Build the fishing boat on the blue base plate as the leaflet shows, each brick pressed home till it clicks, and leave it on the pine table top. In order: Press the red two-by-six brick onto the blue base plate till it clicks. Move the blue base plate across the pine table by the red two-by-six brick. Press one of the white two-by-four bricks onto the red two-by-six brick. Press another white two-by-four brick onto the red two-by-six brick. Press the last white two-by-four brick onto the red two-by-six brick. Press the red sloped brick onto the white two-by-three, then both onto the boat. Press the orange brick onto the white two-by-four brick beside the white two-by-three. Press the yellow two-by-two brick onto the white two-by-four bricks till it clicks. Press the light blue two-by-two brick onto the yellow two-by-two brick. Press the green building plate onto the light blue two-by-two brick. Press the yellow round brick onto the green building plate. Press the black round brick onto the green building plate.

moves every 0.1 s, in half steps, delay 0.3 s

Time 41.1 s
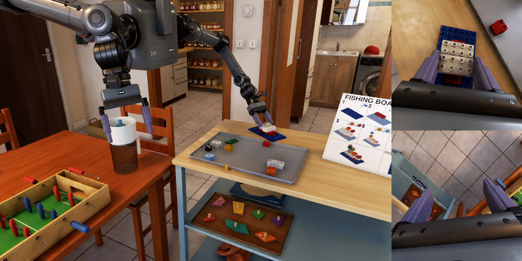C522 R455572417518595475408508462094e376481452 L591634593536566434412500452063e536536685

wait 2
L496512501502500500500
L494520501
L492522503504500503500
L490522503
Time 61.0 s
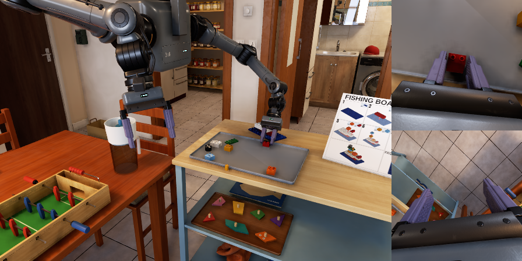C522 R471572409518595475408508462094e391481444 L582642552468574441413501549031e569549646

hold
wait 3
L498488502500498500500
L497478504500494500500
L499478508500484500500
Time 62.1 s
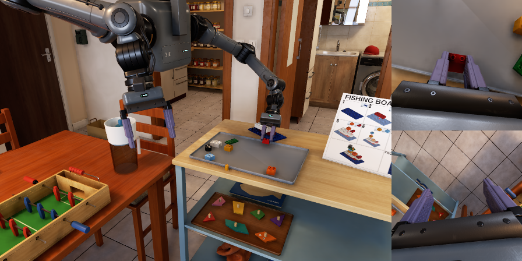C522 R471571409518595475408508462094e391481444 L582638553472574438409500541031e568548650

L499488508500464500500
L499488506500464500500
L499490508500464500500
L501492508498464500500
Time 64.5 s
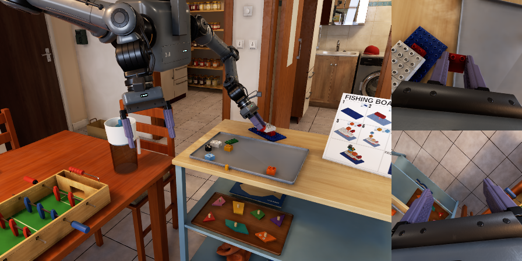C522 R471571409518595475408508462094e391481444 L580627566558573464447500415031e549553670

B497498500
B490493500
B480486500
B470479500
B462472500
L496502499 B456468500
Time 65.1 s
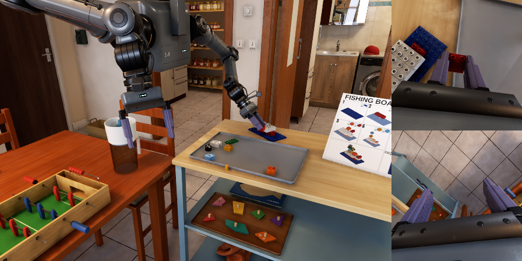C522 R470572408518595475408508462094e389481444 L579626566558573464446500416031e547553669

B452465501
B449464501
B450464500
B453466500
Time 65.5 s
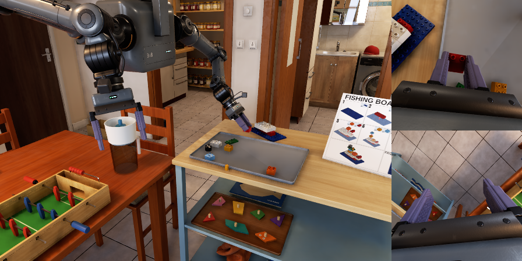C522 R450571406518595475408508462094e370481442 L559627564558573464446500416031e528553667

B458470500
B465474500
B473480500
B483488500
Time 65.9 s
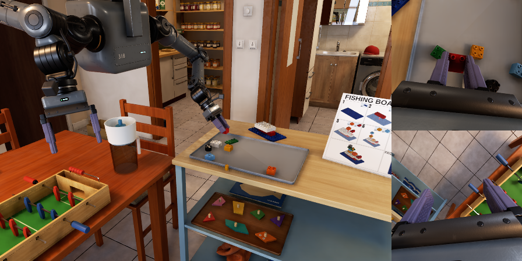C522 R422572403518595475408507462094e343481439 L531627561558573464447500416031e500553664

B493495500
hold
hold
hold
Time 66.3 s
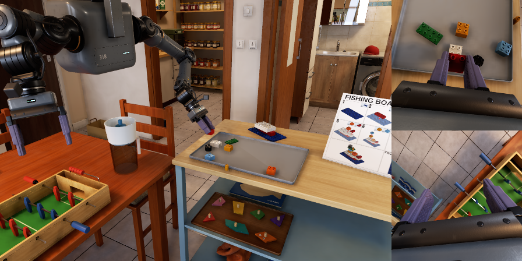C522 R406571401518595475408507462094e327481437 L515627559557573464447500415031e485553662

hold
hold
hold
L500502500
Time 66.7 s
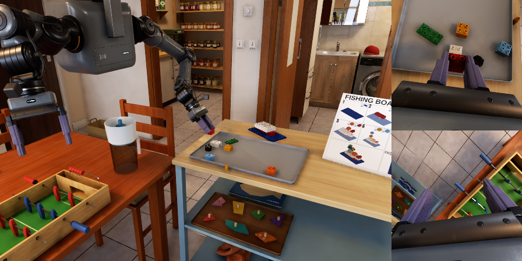C522 R407571401518595475408508462094e327481437 L516627559558573464447500415031e485553662

L500508502
L500518502
L500524502
L500518502
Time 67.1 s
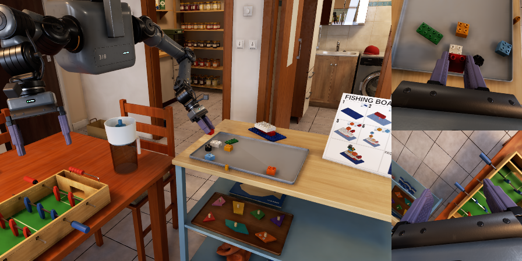C522 R407571401518595475408508462094e327481437 L516627559558573464447500415031e485553662

L500510502
hold
L500502500
hold
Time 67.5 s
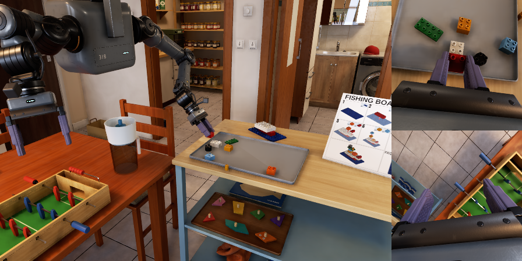C522 R407571401518595475408508462094e327481437 L516631559558573464447500415031e484555661

hold
L516500490500498502500
L529500480
L538502473
L536506477
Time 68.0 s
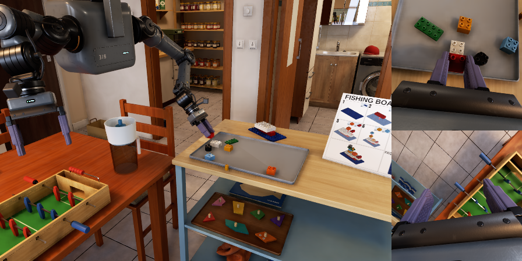C522 R407572401518595475408508462094e327481437 L516632559557573464447500415031e484555661

L523510483
L511512492
L505512497
L500508500
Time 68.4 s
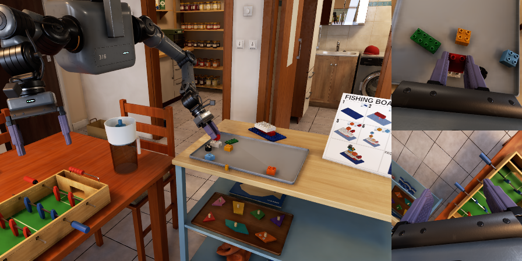C522 R407571401518595475408508462094e327481437 L524633554557574464447500415031e486557658

L500506500
L500506502
L500504500
L500504500
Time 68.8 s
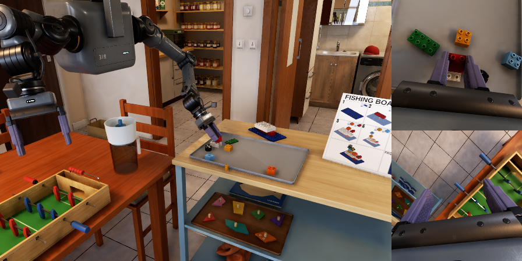C522 R407571401518595475408508462094e327481437 L525635553557574464447500415031e486559656

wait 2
L500502502
L499502504
hold
L499502504
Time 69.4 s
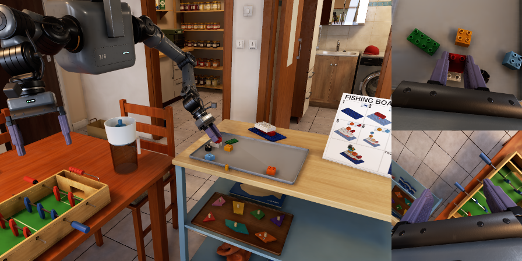C522 R407572401518595475408508462094e327481437 L525636553557574464447500415031e486559656

L500504502
L500504500
hold
L500504500
